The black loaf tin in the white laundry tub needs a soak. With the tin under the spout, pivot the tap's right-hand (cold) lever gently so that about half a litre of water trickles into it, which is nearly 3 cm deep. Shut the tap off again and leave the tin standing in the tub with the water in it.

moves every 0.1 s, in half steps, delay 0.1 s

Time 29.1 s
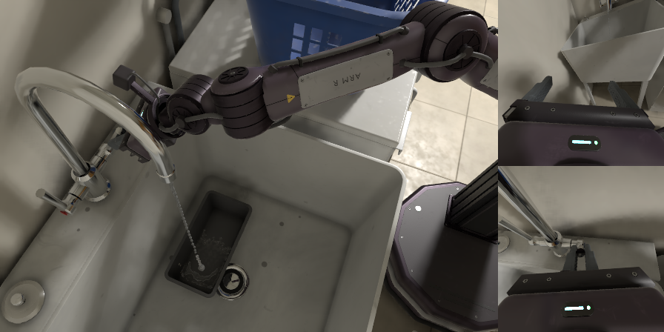C561 R443640341426566514519501598013e568588352 L632642244405532500514541590110e756665251

hold
hold
hold
hold
hold
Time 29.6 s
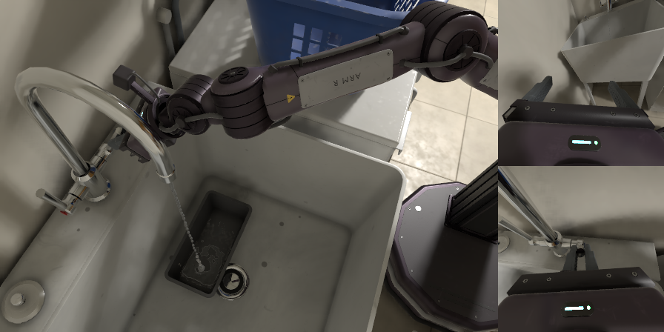C561 R443640341426566514519501598013e568588352 L632642244405532500514541590110e756665251

hold
hold
hold
hold
hold
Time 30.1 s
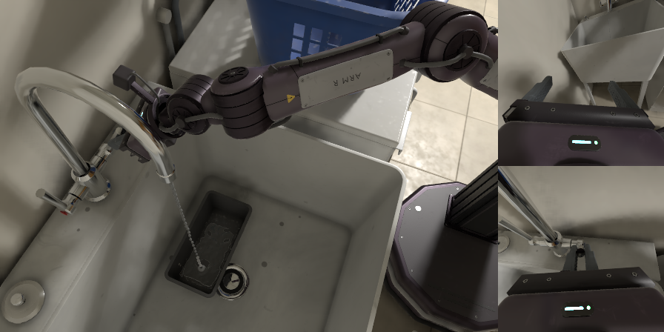C561 R443640341426566514519501598013e568588352 L632642244405532500514541590110e756665251

hold
hold
hold
hold
hold
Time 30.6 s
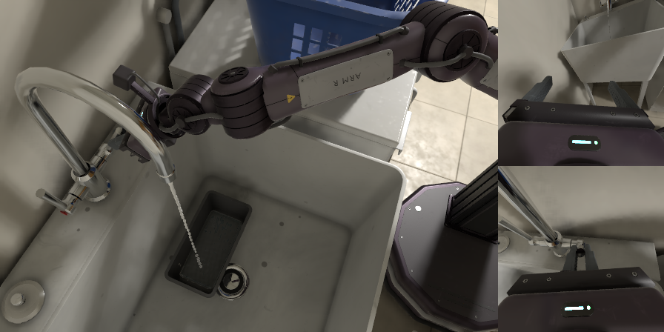C561 R443640341426566514519501598013e568588352 L632642244405532500514541590110e756665251

hold
hold
hold
hold
hold
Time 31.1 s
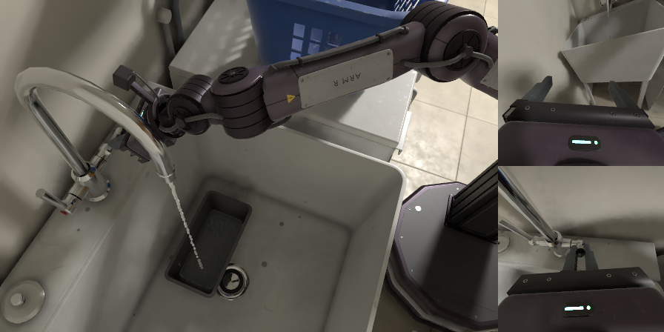C561 R443640341426566514519501598013e568588352 L632642244405532500514541590110e756665251

hold
hold
hold
hold
hold
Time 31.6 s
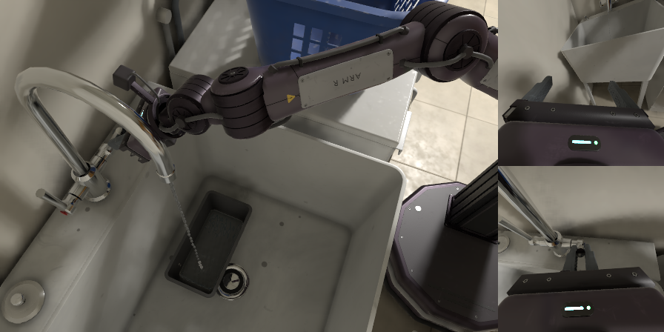C561 R443640341426566514519501598013e568588352 L632642244405532500514541590110e756665251

hold
hold
hold
hold
hold
